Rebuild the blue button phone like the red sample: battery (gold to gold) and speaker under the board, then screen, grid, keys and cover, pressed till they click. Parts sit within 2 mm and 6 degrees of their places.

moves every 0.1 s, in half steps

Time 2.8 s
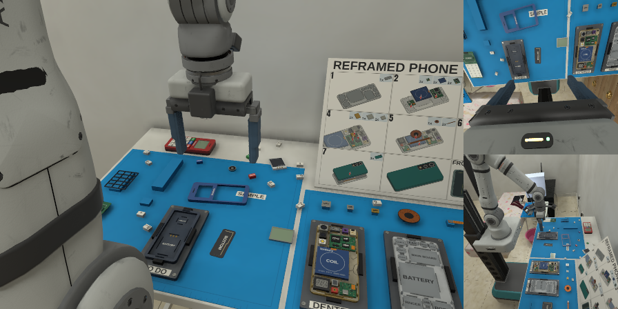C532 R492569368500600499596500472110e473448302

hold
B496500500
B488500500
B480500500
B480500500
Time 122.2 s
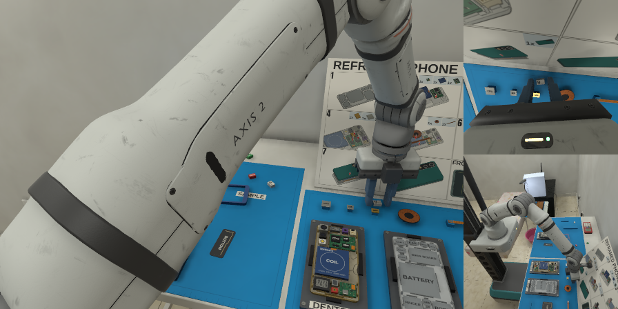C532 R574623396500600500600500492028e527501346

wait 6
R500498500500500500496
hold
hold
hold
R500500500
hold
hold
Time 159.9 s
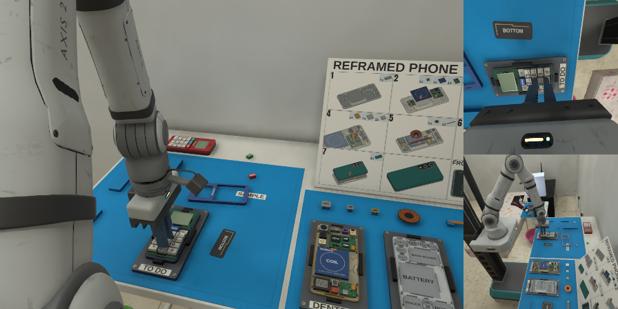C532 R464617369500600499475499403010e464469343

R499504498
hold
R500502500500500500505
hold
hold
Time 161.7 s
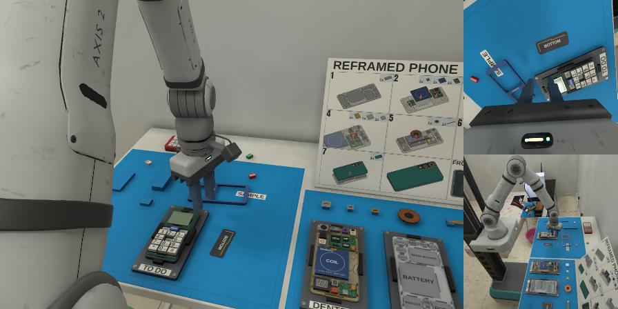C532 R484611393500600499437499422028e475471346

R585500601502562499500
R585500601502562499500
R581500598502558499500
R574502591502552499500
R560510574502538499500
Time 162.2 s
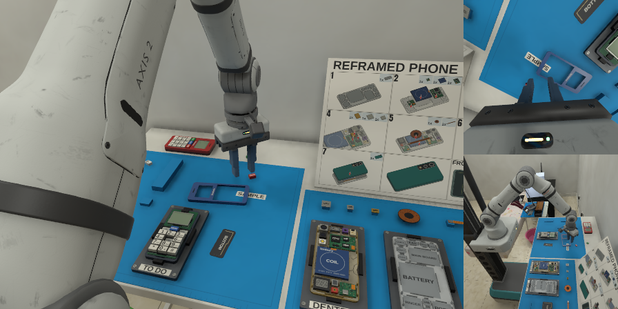C532 R504612417500600500407500463028e487484355

R544520555502522499500
R525528531500510500500
R512528512
R502520503
R498512501
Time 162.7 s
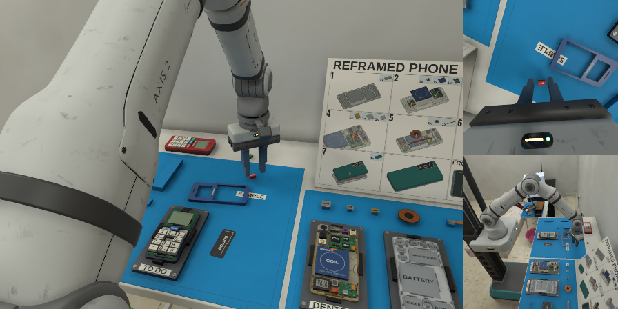C532 R509618423499600499405499470028e491492361

R500508500
hold
hold
hold
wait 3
R497504506
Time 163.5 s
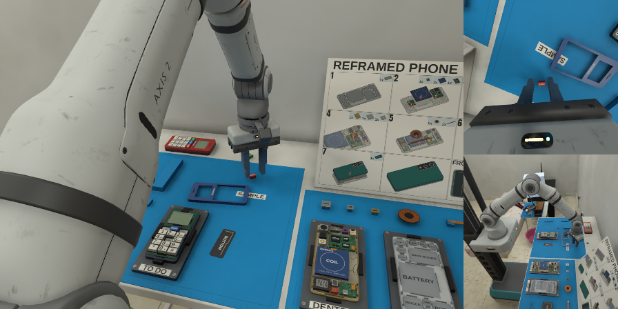C532 R509619423500600500405500469028e491493361

R494508513
R492514514
R495518512
R497514506
R499508503502502499500
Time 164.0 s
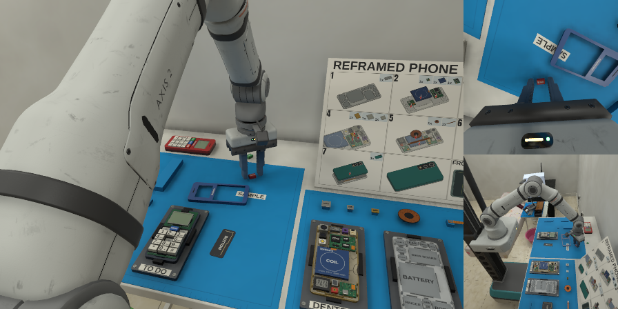C532 R508622426500600500405500469028e490497364

hold
R500500500500500500500
R500500500
R500500500500500500484
hold
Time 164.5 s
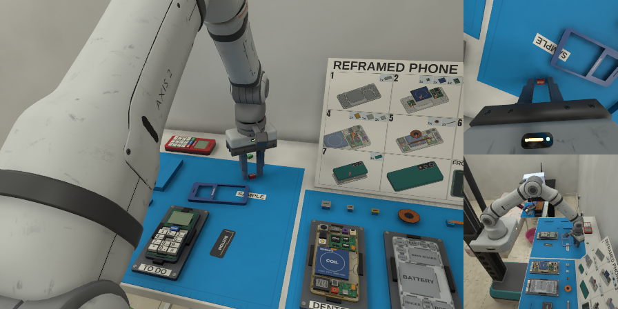C532 R508622426500600500405500470028e490497364

hold
hold
hold
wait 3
R499488498
R498472497500496500500
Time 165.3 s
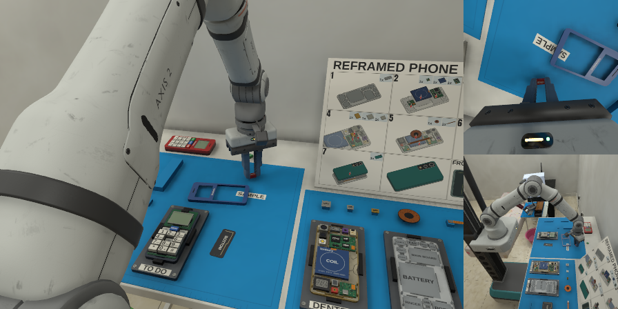C532 R508621426500600500405500470016e490496363

R490452487500480500500
R480444474500460500500
R469456460500436500500
R462476451499418498500
R459492446499408498500
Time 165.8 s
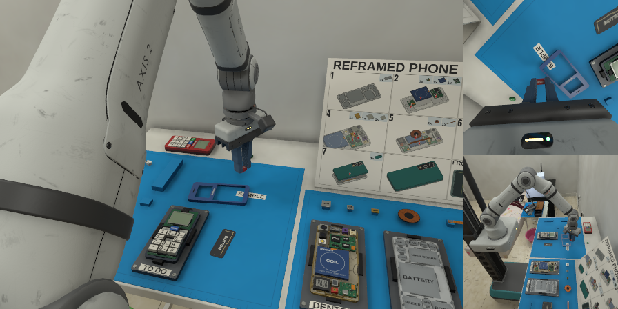C532 R501611417501600500431501427016e486485357

R459498446498408501500
R459500443498408501500
R459500446500408500500
R459500446500406500500
R459500446500406500500
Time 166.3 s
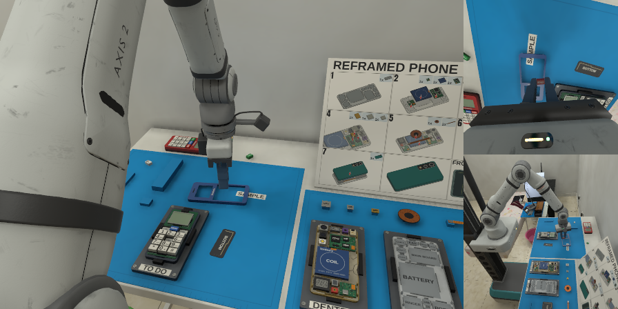C532 R490611403500600500507500400016e481477351

R460500444498406501500
R460500444498408501500
R459500446500408500500
R458500444499408498500
R458500444499408498500
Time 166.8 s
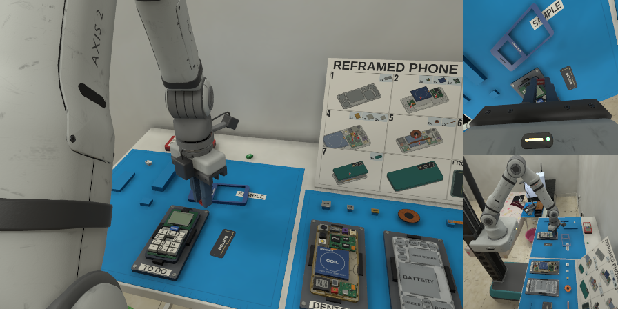C532 R480611389500600500578500438016e475471346

R459500446500414500500
R462504448500436500500
R465508453498460501500
R475514466498482501500
R486516480500494500500
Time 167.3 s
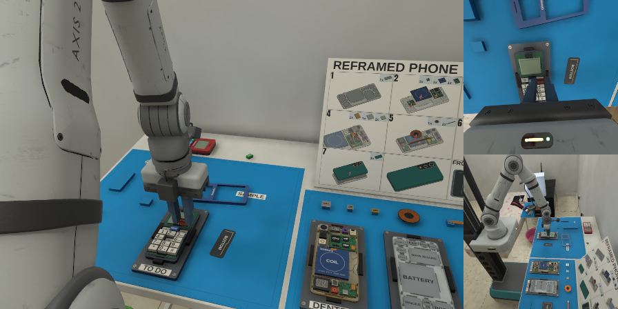C532 R472613378500600499597500474016e470468342

R493514492
R496510498
R500506500
R502504499
R500502500
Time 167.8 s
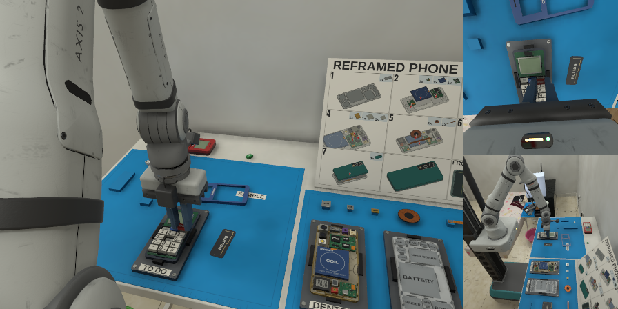C532 R471616377500600500597500475016e469470344

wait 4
R500500500
R500502500
R500504500498500501500
R500506500
R500506500
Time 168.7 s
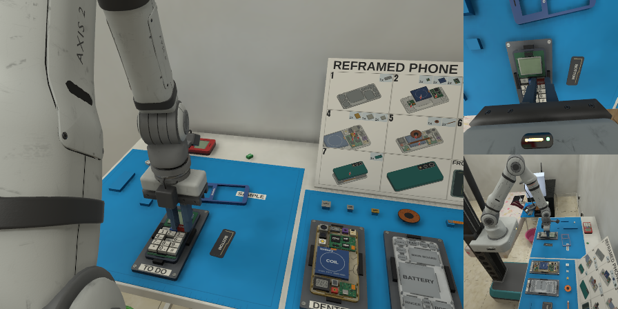C532 R471616377500600499597500475016e469470345

R500506500
hold
R500500500500500500510
R500498500500500500505
hold
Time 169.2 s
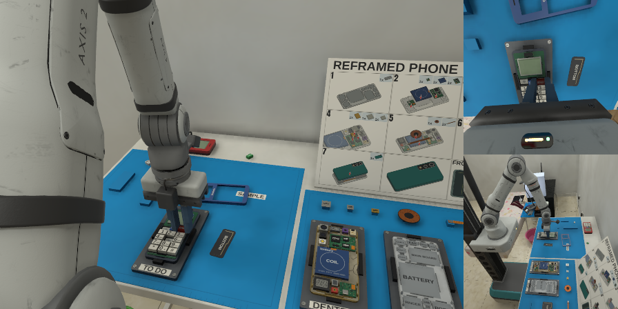C532 R471617377500600499597500475016e469471346

hold
hold
hold
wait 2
R500486500
R504474507
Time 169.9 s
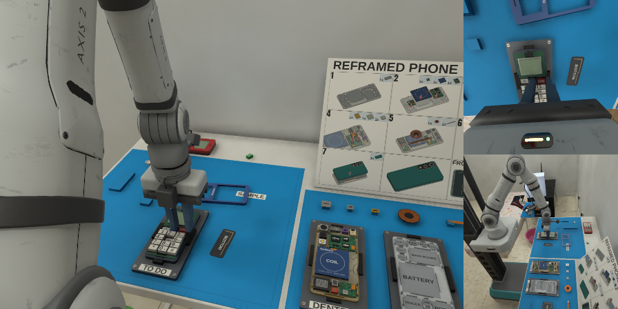C532 R471615378500600499597500475021e469470345

R519470535500504500500
R537476571502510499500
R552486600500518500500
R559494612500526500500
R562500617500530500500
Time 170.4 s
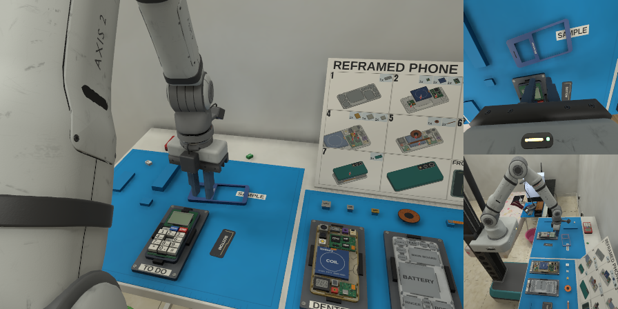C532 R480611396500600499593500463021e475473348

R562500617502530499500
R562500617502530499500
R562498617502530499500
R560500618502530499500
R560500618502530499500
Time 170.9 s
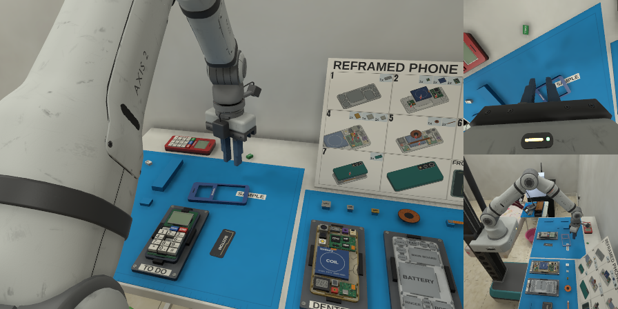C532 R498611429500600499578499438021e483489360

R557500613502528499500
R555502605502526499500
R545514585503518501500
R532526562503510501500
R517530536
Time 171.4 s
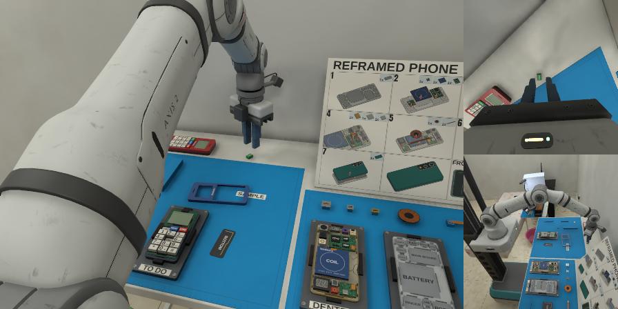C532 R510615451500600500567500425021e489511371

R506526515
R502520503
R500514500
hold
R500502500
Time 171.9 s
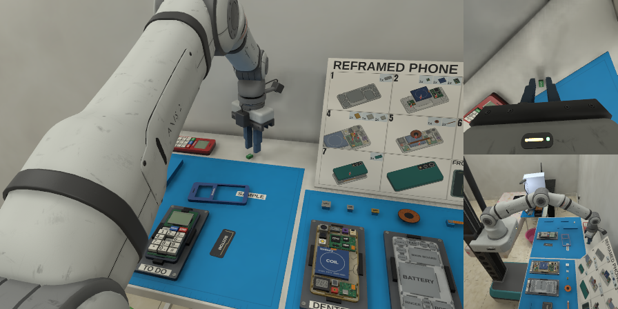C532 R510619452500600500567500426021e490516373

hold
hold
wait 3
R494504494
R489508490
R487514489
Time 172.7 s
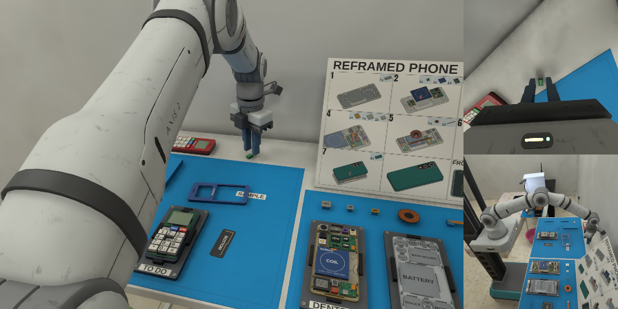C532 R509620451500600500567500426021e489515372

R489516490
R493516492
R496508498
R498504501
hold
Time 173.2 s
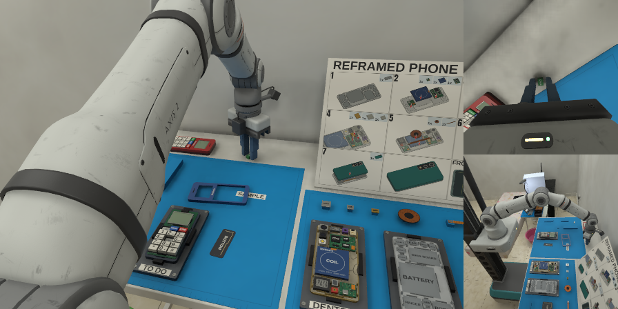C532 R507623450500600500567500426021e489515373

hold
R500498500500500500488
hold
hold
hold
R502500499500500500497
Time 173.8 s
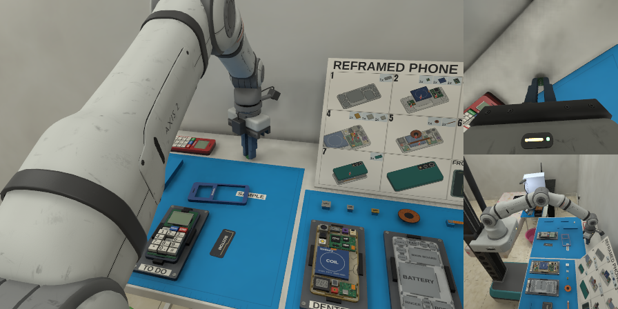C532 R507623450500600500567500426011e489516373

hold
hold
hold
R500486500
R498470497500498500500
R487448482500488500500
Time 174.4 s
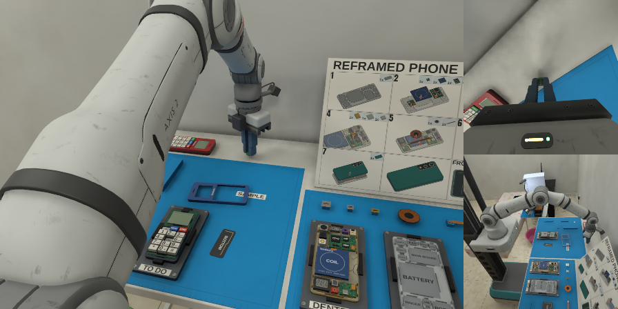C532 R507619449500600500568500426011e489514372

R475438461500472500500
R458452437500444500500
R446476416499420498500
R437496405499408498500
R436498403500404500500
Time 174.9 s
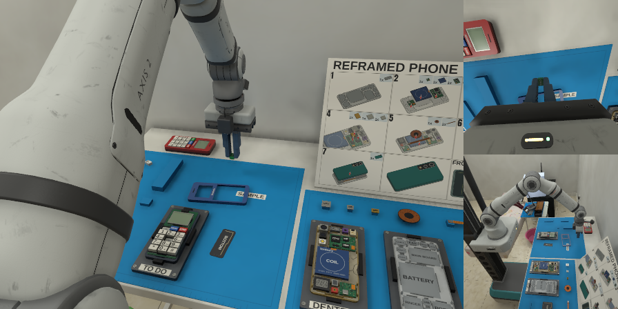C532 R495611431500600501598500478011e483493363

R436500403498404501500
R439500404497404499500
R437500405499404498500
R437500405500404500500
R438500402498404501500
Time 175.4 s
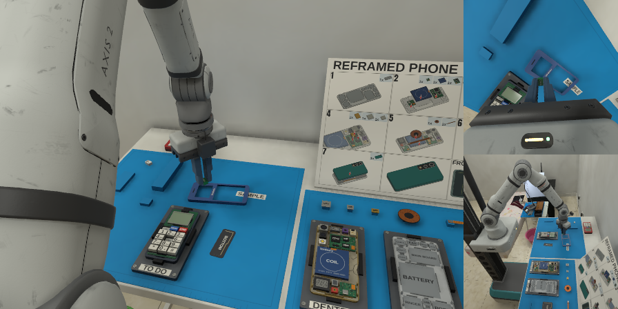C532 R478611406500600500580500560011e474478353

R439500404498406501500
R439500408500412500500
R443500415499424498500
R452504426497446499500
R462508439498470501500
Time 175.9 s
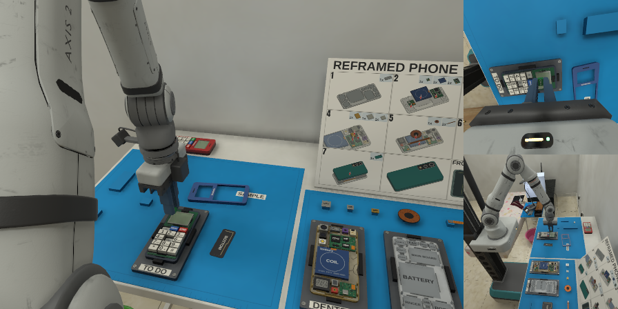C532 R464612384500600500528500596011e466470344

R474512460498488501500
R484514477500496500500
R492516491
R497512495
R500508500
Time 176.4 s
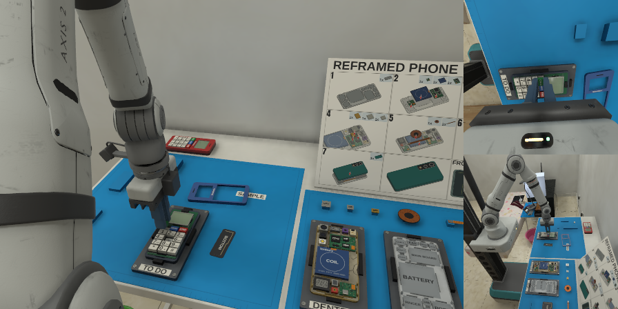C532 R461615380500600500525500597011e463470344

hold
hold
hold
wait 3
R502500499498500501500
R503502498497500499500
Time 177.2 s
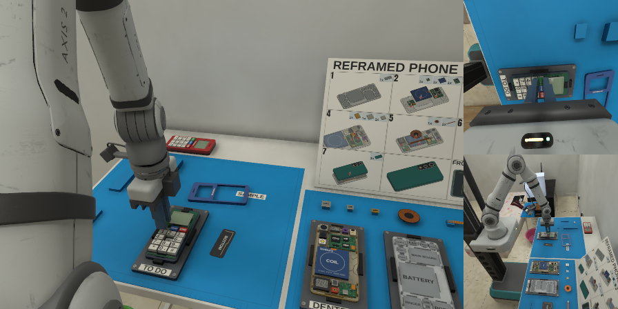C532 R461615380500600500525500597011e463470345

R503506498
R500506500
R500506500
R500504500
hold
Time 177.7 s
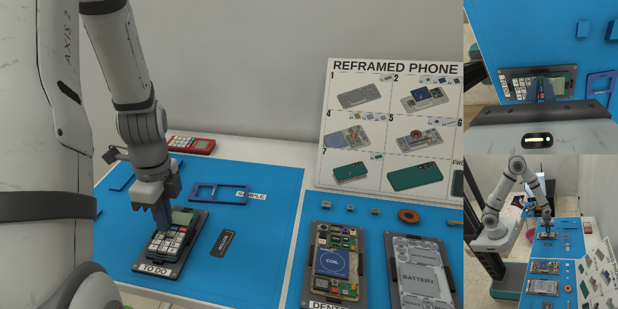C532 R462617380501600498525501597011e463472346

R500500500500500500505
hold
hold
hold
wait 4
R500488500
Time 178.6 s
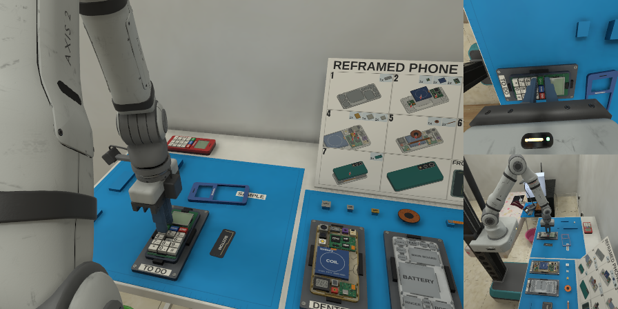C532 R462617380501600498525501597016e463472346

R497476506500500500507
R488470530500504500500
R476474561500508500500
R466484592500514500500
R462494608500520500500
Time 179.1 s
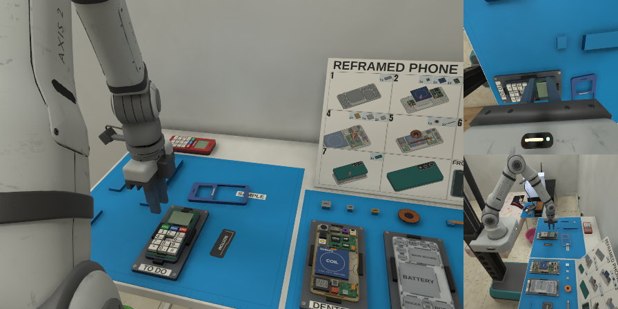C532 R458611391501600498530501595023e461471346

R459500615501526502500
R457500616501528502500
R456500614503526501500
R456498614503526501500
R457500616503526501500
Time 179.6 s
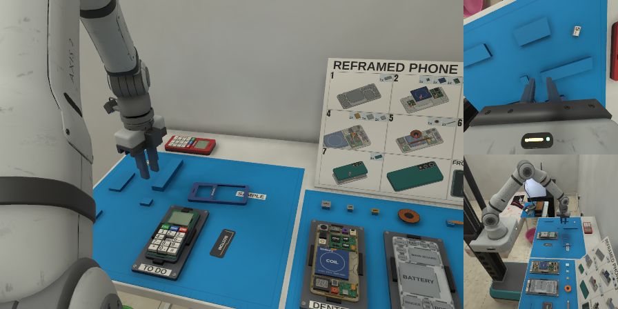C532 R447611421500600499551501586023e456485358

R459500615502526499500
R461502607502522499500
R464506593503520501500
R474516571501512502500
R483526550501506502500
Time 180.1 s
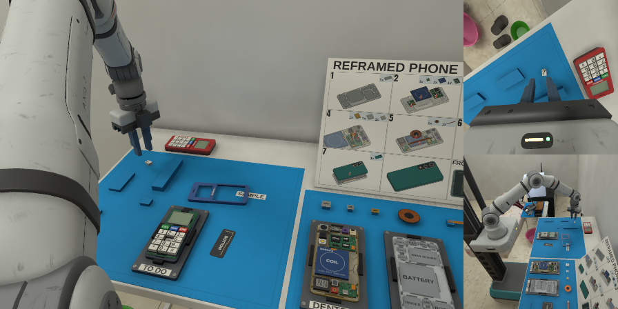C532 R438613446500600499566500575023e451504369

R490528527
R496522509
R500514500
R500510500
R500506500
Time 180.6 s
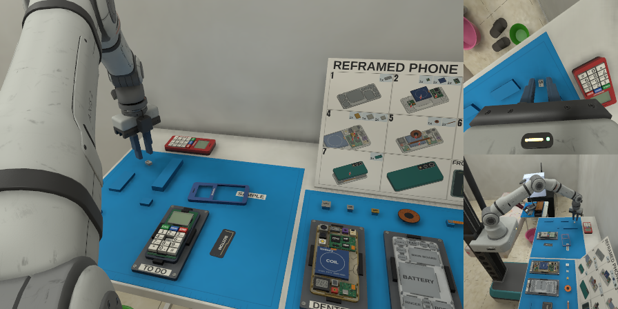C532 R437618449500600500567500574023e450510372

hold
R500500500
R500500500
hold
hold
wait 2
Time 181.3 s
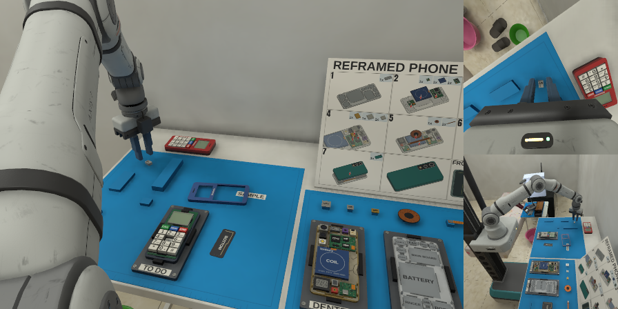C532 R436619450500600500567500574023e450510372

R506502494
R512506488
R513514487
R510518489
R506516494
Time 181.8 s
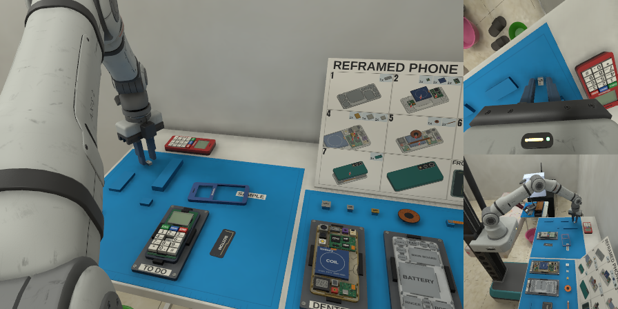C532 R439622447500600500567500574023e451509372

R503508498
hold
hold
R500500500500502500486
hold
hold
